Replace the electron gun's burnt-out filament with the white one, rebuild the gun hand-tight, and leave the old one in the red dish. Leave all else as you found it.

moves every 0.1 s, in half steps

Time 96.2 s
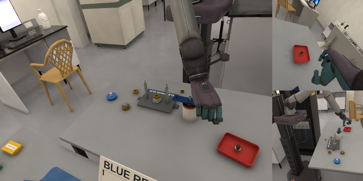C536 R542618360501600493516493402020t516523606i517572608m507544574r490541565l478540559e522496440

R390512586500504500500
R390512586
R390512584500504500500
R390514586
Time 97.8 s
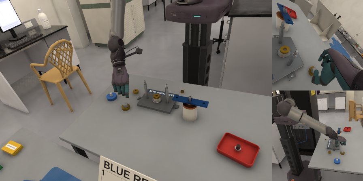C536 R468627417501600493508493401020t516523606i517572608m507544574r490540566l479539560e474525518

R392516585500504500500
R395518581500504500500
R408524571500504500500
R426528558
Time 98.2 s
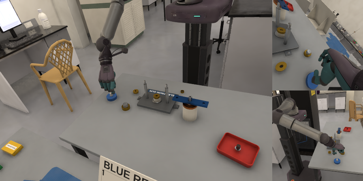C536 R452630429501600493506493400020t516523606i517572608m507544574r490540566l479539560e476537532

R452530539
R472526522500504500500
R490516511
hold
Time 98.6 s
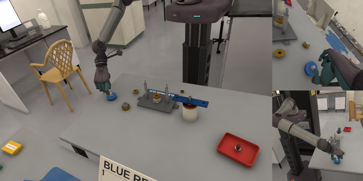C536 R443635436501600493504493400020t516523606i517572608m507544574r490540566l479539560e477543534

R502500500502500502500
hold
hold
hold
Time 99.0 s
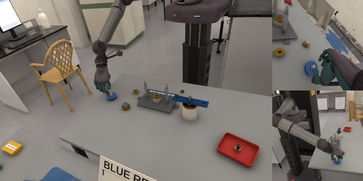C536 R443635436500600493504493400020t516523606i517572608m507544574r490540566l479539560e477542534

hold
hold
R506498499
hold
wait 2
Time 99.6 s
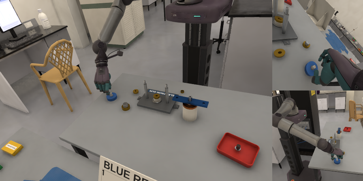C536 R443635436500600493504493400020t516523606i517572608m507544574r490540566l479539560e477542533

hold
R504514501t501505500i501495500
R504528501498500500500
R504536499i501495500
R504530499i500495500
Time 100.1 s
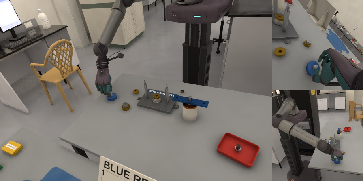C536 R444639436500600493504493400013t517527606i518567608m507544574r490540566l479539560e477545533

R504518501t500501500i500495500
Rt500502500i500495500
Rt500503500i501495500
Rt500504500i501495500
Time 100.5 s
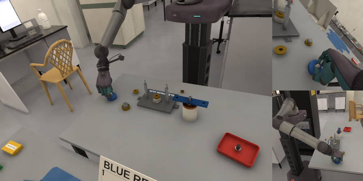C536 R444642436500600493504493400008t517529606i518561608m507544574r490540566l479539560e477547533

Rt500504500i501495500
Rt500504500i500495500
Rt500503500i500495500
Rt500500499i500499499
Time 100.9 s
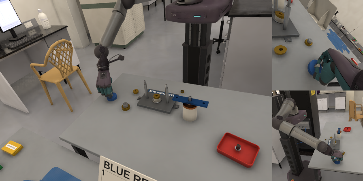C536 R444642436500600493504493400002t517533607i518556609m507544574r490540566l479539560e477547533

Rt501502498i501497497m500500498r500500498l500500498
R502498500t501505497i501495496m500500497r500500497l500500497
R502492500m500500497r500500497l501500497
R502480500t500506497i501493497m500500497r500500497l501501497
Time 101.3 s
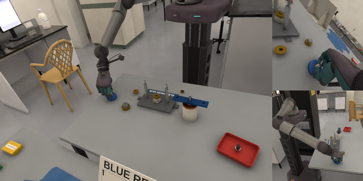C536 R444642436500600493504493400001t518534606i519556608m507544572r490540564l479539558e477547533

R506458499m500500497r500500497
R513436496m500500497r500500497l500500498
R534414489m500500497r500500497l500500498
R562404481
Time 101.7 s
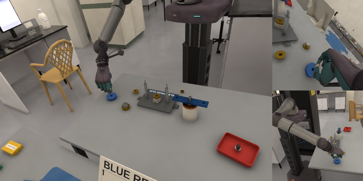C536 R445632435500600493504493400001t518534606i519556608m507544568r490540560l479539554e476539534

R587406473m500500497r500501497l500501498e499394496
R604418467e502392486
R615428465m500500497l500501498
R619434461m500501498r499501499
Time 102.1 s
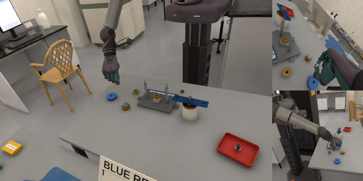C536 R461618430500600493504493400001t518534606i519556608m507544565r491541557l479541552e476520532

R621438464
R621440462
R623442462t500505497m500501499r500502499l500501499
R621450462
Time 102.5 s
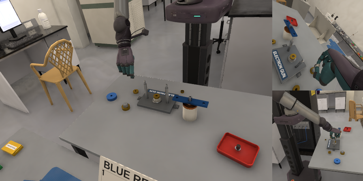C536 R481608423500600493504493400002t518534606i519556608m507545563r490542556l478541551e480498519

R617484465
R606528468500500498500
R583574476
R555604484
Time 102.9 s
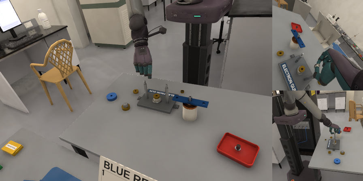C536 R499610417501600493504493400002t517534606i519556608m507546562r490543556l478542550e486488497

R529610494
R516598498500500502500
R508572501
R504548501
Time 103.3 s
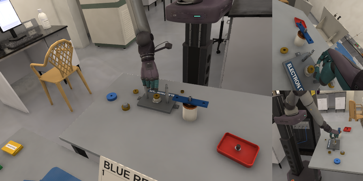C536 R503627416501600493503493400002t517534606i519556608m507546562r490543556l478542550e484499484

R502526502
hold
hold
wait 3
R500498502
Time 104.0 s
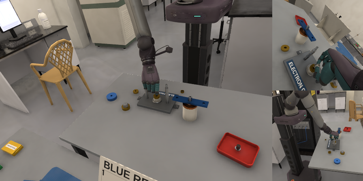C536 R503630416500600493504493400002t517534606i519556608m507546562r490543556l478542550e483502483

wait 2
R500500502
R500502502
R500506502
R500510502
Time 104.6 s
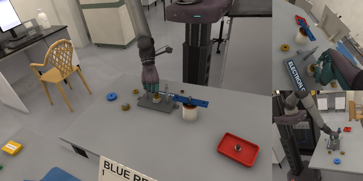C536 R503631416500600493504493400002t517534606i519556608m507546562r490543556l478542550e483502483

R500512500
R500514500
R500514500
R500512502
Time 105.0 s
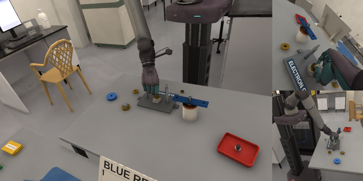C536 R503633416500600493504493400002t517534606i519556608m507546562r490543556l478542550e482505482

R500508502
hold
R502502502
hold
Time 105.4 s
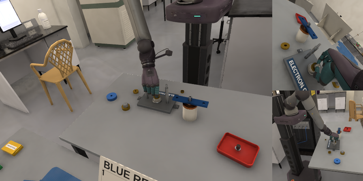C536 R503634416500600493504493400002t518534606i519556608m507546562r490543556l478542550e482505482

hold
Rt500503498i501495497
R500498502t500501499i500498499
Rt500499500i500501500
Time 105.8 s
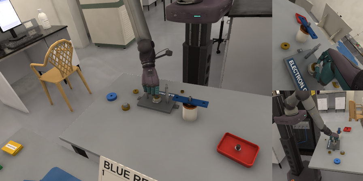C536 R503634416500600493504493400002t518534606i519556608m507546562r490543556l478542550e482505482

R500496502t500496500i500503500
R502486502t500494500i499506500m500500501
R502470500502500500500t499487501i498514499m500499505r500499502l500499501
R504444501t499493501i498511500m500498507r500498506l501498505
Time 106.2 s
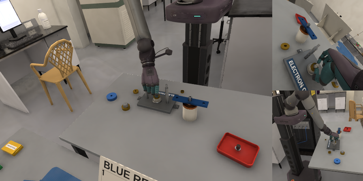C536 R502632416500600493504493400013t517527606i518564608m507545564r490543556l478542551e482504483

R506420503504500501500t499497500i499506500m500498507r500498504l501497505
R513396506t500502499m499500506r500497504l501499506
R525388512m499500505r500499505
R551406524502500498500l500500503
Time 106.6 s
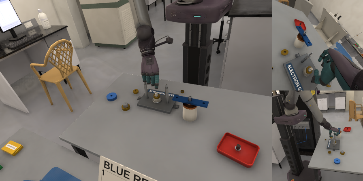C536 R504619416500600495503495400018t517524606i517570608m506544572r490540562l479539557e488489486

R577440536504500499500r500501503
R594494545l500500501
R598538545504500501500r500500501
R594572545
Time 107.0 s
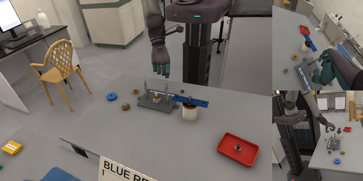C536 R518612423500600496503496400017t517525606i517570608m506543574r490540566l479539559e497480480

R588586544e501578399
R579598540504500501500e490602405
R567604537
R549602526504500501500
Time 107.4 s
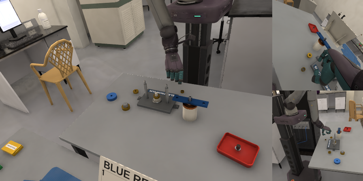C536 R532628429500600498503498400017t517525606i517570608m506543574r490540566l479539559e496495464

R532590517
R517568509502500500500
R507546505
R502524502
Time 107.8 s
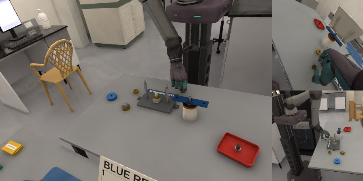C536 R536641431500600500503500400017t517525606i517570608m506543574r490540566l479539559e495510457

hold
hold
hold
R500512502
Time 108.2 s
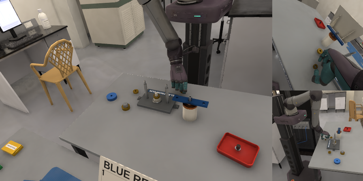C536 R536643431500600500503500400017t517525606i517570608m506543574r490540566l479539559e495512456

R500524502
R500528502502500500500
R500520502
R500512502
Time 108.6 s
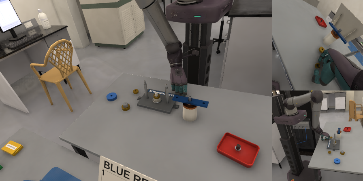C536 R536647431500600501503501400017t517525606i517570608m506543574r490540566l479539559e494515455

hold
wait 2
Rt501505500i501495500
hold
hold
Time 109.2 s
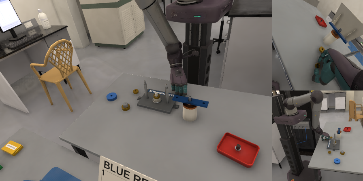C536 R536647431500600500503500400012t517528606i518566607m506543574r490540566l479539559e494516455

Ri500496501
Ri500496501
Rt500502500i500496501
Rt499503500i500496500
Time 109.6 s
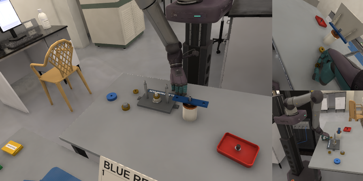C536 R536647431500600500503500400008t518530606i518562607m506543574r490540566l479539559e494516455

Rt500504500i501496500
Rt500500499i500499500
Rt501502499i501497499m500500498r500500498l500500499
Rt501505498i501495498m500500497r500500497l501500497
